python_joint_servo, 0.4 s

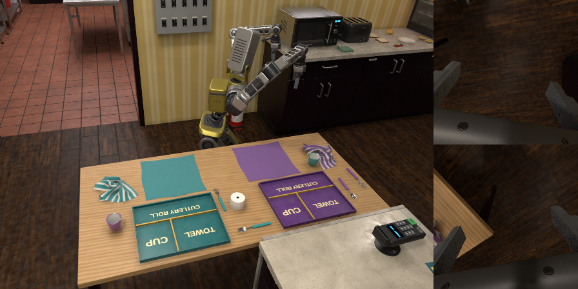R joints 143 3 -113 66 -35 98 -125, 405 7 287, 0 0 -100, 0 100 0, 110. L joints 21 137 1 102 139 -102 9, 271 394 279, 0 0 -100, 0 100 0, 110. Torso joints 290. Base. Camera 117 -1968 1178, -7 81 -58, 99 12 4
right.servo_j([2.502, 0.054, -1.980, 1.154, -0.605, 1.715, -2.173])
right.gripper.move(0.110)
left.servo_j([0.359, 2.384, 0.016, 1.786, 2.432, -1.780, 0.164])
left.gripper.move(0.110)
torso.move(0.290)
base.move(0.000, 0.000, 0.000)

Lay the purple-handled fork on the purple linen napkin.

right.servo_j([2.503, 0.055, -1.980, 1.156, -0.606, 1.713, -2.173])
left.servo_j([0.360, 2.385, 0.016, 1.787, 2.433, -1.780, 0.164])
base.move(0.008, 0.000, -0.064)
